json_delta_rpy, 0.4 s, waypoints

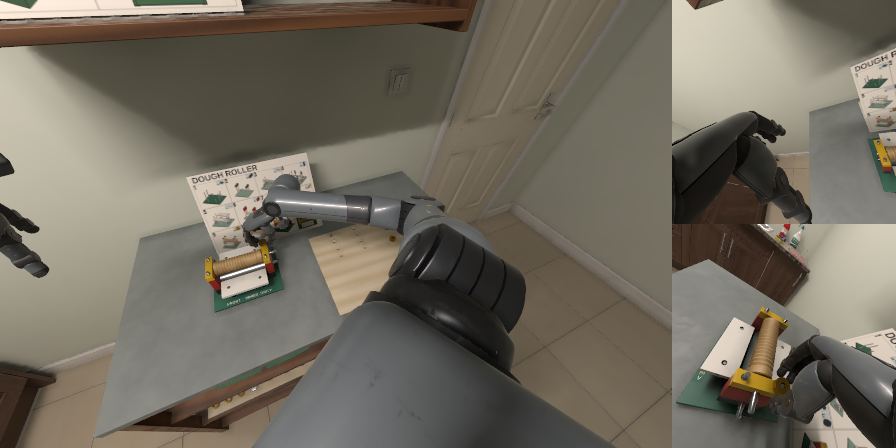R 571 -287 129, 0 -1 -100, 74 67 0, 29, tips 17 24 124, 26 69 124, 6 70 125, -13 40 65. L 604 58 431, 0 0 -100, -100 0 0, 96, tips 17 13 122, 29 -106 123, 6 -107 125, -18 -107 121. Base. Head -53 47. Camera 98 -64 710, 41 -54 -73, -80 -61 0

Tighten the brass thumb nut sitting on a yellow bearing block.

{"right": {"position": {"x": 1.2, "y": -0.4, "z": 0.8}, "rotation": {"roll": 0.4, "pitch": 0.2, "yaw": 49.3}, "thumb": {"thumb_x": 0.2, "thumb_y": 0.3, "thumb_z": 0.0}, "index": {"index_x": -0.5, "index_y": 0.1, "index_z": 0.0}, "middle": {"middle_x": 0.0, "middle_y": 0.1, "middle_z": 0.0}, "ring": {"ring_x": -0.1, "ring_y": 0.1, "ring_z": 0.6}}, "left": {"position": {"x": 0.4, "y": 0.5, "z": -0.2}}, "base": {"forward": -0.1, "left": 0.0, "turn_left": 0.0}}
